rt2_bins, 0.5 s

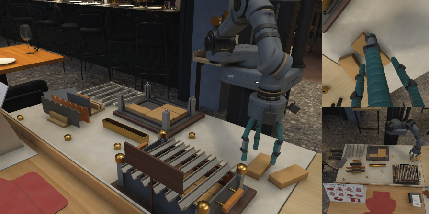R 470 252 50, 1 0 -100, 0 -100 0, 83. Base. Camera 1213 502 544, -68 -60 -41, -67 75 0

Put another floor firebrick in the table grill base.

0 127 128 112 128 128 128 89 128 128 128
